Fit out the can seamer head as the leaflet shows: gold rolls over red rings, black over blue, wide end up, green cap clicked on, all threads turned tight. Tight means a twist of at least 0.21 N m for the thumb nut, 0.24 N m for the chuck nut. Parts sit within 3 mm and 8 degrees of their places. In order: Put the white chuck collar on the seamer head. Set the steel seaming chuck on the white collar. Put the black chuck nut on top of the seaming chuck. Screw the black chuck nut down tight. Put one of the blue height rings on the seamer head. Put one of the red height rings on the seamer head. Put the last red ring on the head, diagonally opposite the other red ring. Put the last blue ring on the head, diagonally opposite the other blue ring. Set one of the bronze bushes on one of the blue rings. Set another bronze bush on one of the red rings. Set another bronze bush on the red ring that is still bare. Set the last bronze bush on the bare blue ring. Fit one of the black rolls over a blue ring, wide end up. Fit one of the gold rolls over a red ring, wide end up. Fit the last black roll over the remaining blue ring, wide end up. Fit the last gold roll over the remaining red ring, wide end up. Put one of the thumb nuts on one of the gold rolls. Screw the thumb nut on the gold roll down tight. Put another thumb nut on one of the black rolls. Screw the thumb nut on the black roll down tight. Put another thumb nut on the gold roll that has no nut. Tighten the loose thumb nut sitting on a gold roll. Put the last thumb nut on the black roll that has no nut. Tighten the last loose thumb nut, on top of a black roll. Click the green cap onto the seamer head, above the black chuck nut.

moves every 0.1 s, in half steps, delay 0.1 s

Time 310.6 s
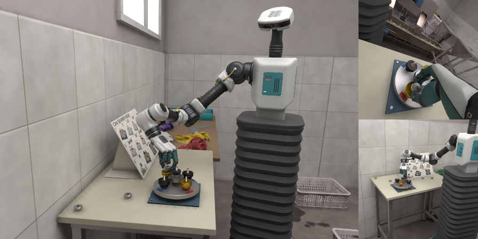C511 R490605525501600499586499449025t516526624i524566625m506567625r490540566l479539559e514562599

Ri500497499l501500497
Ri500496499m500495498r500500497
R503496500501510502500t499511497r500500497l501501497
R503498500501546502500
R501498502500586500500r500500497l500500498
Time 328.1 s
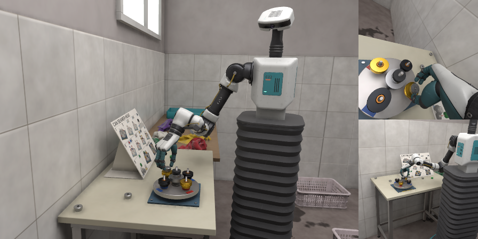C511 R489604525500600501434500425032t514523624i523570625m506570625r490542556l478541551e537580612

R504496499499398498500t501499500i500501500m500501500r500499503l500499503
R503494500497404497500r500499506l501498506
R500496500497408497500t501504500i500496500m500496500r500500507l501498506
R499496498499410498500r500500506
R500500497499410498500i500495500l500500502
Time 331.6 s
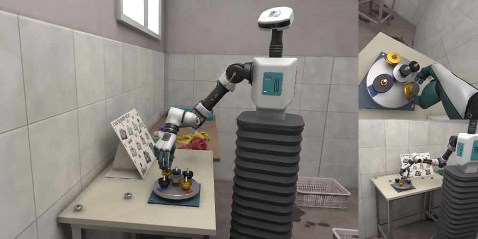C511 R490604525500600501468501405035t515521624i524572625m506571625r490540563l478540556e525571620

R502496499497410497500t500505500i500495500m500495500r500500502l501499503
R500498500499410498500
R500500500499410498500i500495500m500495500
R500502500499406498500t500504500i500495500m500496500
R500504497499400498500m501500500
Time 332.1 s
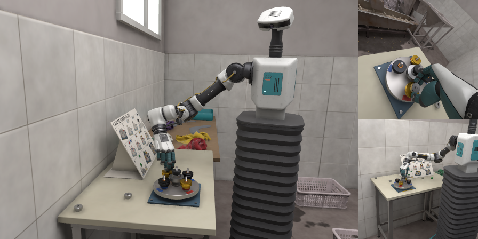C511 R489605525500600501552500415025t515526624i524567626m506566625r490540566l479539559e513561613

R502506499500398500500t499500500i500499500m500499500
R503504500500430500500t500504499i499497499m500498499
R503500500500468500500t500509498i499495499m500495499r500500497l500501498
Rt501512497i499495498m500495498l501500497
Rr500500497l501501497
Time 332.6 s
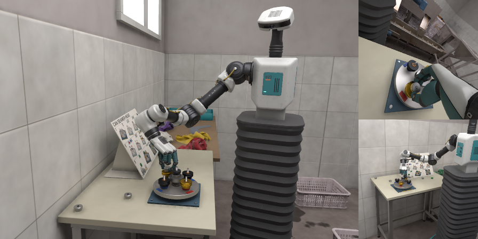C511 R490606524501600500587499451023t516526624i524565626m506564625r490540564l479539558e515563596

Rt500512497i499494498m500495498r500500497l501501498
Rr500500497l500500498
Rr500500497l500500498
Rr500500497l500500498
R503498503
Rr500501498l500501498
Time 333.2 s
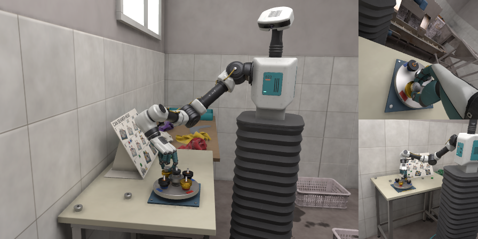C511 R490606524500600500587500450023t516527624i524565625m507564625r490540560l479540554e515563595

hold
hold
R503498503500544500500r500501498l500501499
R503498503501586502500
R504496505500602500500
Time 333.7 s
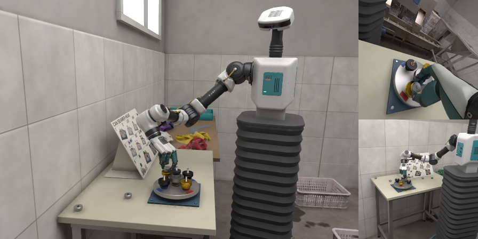C511 R489606525500600501576500435022t515528624i524565625m507565625r490541557l478541551e514563599

R503496503498598501500r499502499
R503498500498594501500
R504498499500592500500
R504498499500590500500
R504498499498592501500
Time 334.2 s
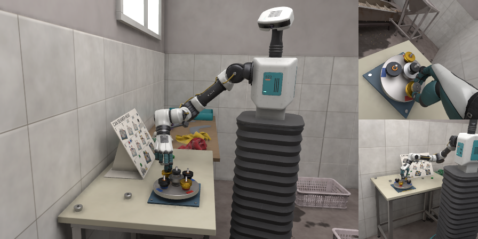C511 R490606525501600501495501400022t514528624i524566625m507566625r490543556l478542551e518564623

R503498500498598501500
R502498499500604500500t504510498m499493498
R502498499501610502500
R502498499501618502500
R503498497501624502500
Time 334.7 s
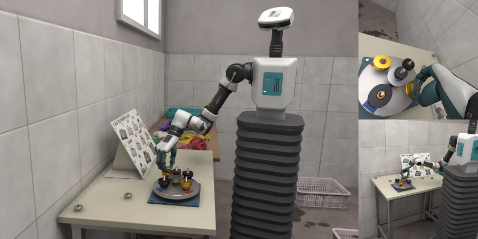C511 R490606525501600499425500434022t516527624i524566625m506564625r490543556l478542551e535579615

R503498497503628500500
R503498497503628500500t501512497i499494499m500496499
R502498499503628500500t501511497
R502494499501570502500t501505499i500498500m500498500
R502490499501476502500t502500500i500501500m500500499
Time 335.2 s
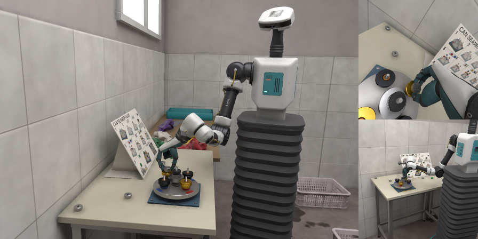C511 R490606525500600499406501535022t513527624i524564625m506565625r490543556l478542551e553584584

R503486500501410502500t503498500i500503499m500502499
R503484503500386500500t503496500i500505500m500504500
R504486502500382500500t501496500i500506500m500506500r500498502l500499501
R503492500498382501500t500496500r500499504l501497503
R503494497498384501500t500499500r500497504l501498505
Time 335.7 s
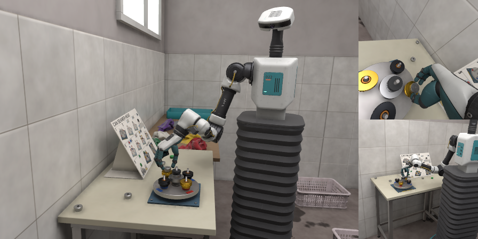C511 R489604525500600501415500448034t515522624i524571625m506571625r490541558l478540552e543583606

R504496499499386498500r500499506l501499503
R504498499499392498500t500506500i500496500m501496500r500499507l500500506
R504500499497400497500
R502502499497406497500i500496500m500496500
R500504500499408498500t500504500i500496500m500495500
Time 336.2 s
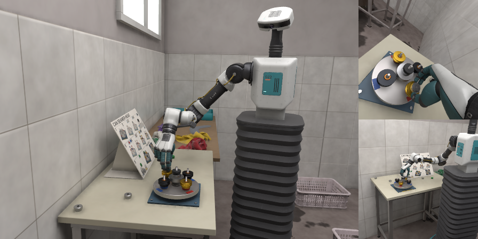C511 R490605525500600500491500400027t516526624i524568625m506568625r490540566l478539560e518564624

R500506500499410498500t499504500i500496500m500501500
R502504499499442498500t500502500i499499500m500499500
R502500499500508497500t500506498i499498499m500497499r500500498l501500498
R502498499502564499500t501511497i499497499m500495498r500500497
R503498500500588500500l501500497
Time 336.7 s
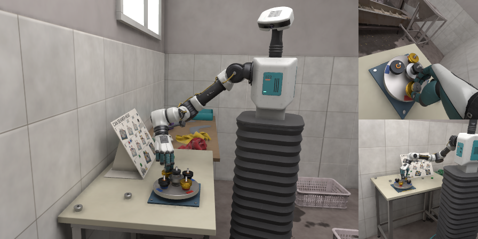C511 R490606525500600501511501401024t514528624i524567625m506567625r490540565l479539558e516562622

R503498500498592501500t502511497i499494499m500495498r500500497l501500497
R503498497500596500500t504510498r500500497
R500498497501604502500m499493499r500500497l501500498
R500498497501612502500t505509498m499493498r500500497l500500498
R500498497501618502500t507510497m499494498l500500498
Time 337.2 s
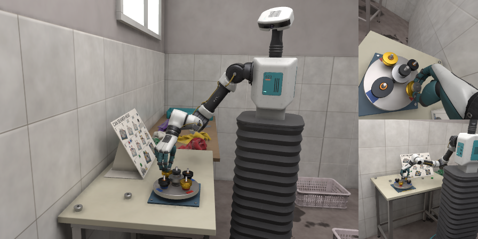C511 R490606525500600500440500420023t512529624i524566625m506566625r490540561l479539555e530575620

R503498497501620502500m500497499r500501497l500500498
R505498496503618500500t510511497i499494498l500501498
R505498493503618500500
R502498493503618500500
R502494490501594502500t507507499i499496499m500500499r500501499
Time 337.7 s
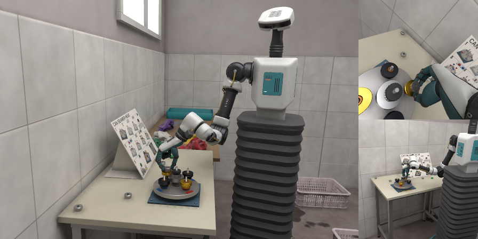C511 R490607526500600499401500510020t511529623i524566625m506563624r490541558l479540552e552585592

R499490493503522500500t501502500i500499500m500501500r500501500
R499486496502450499500t500499500i500502500m500501500r500500501
R500484500500412500500t499497500i500504500m500502500r500499501
R503484503498404501500t499497499i500506500m500503499
R504490502500404500500
